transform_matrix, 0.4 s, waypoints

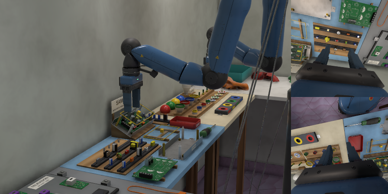R 368 -304 212, 0 0 -100, -9 100 0, 46. L 458 290 214, 0 0 -100, -9 100 0, 58. Base. Camera -394 1637 650, 49 -84 -24, -86 -51 -1
right matrix: -0.996 -0.086 -0.001 0.368 -0.086 0.996 0.001 -0.304 0.001 0.001 -1.000 0.212; gripper: 0.046
left matrix: -0.996 -0.086 -0.001 0.458 -0.086 0.996 0.000 0.290 0.001 0.000 -1.000 0.214; gripper: 0.058
base: 0.000 0.000 0.000

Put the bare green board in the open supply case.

right matrix: -0.996 -0.086 0.003 0.366 -0.086 0.996 0.001 -0.304 -0.003 0.001 -1.000 0.117
left matrix: -0.996 -0.086 0.002 0.450 -0.086 0.996 0.000 0.292 -0.002 0.000 -1.000 0.118
base: -0.001 0.000 0.001
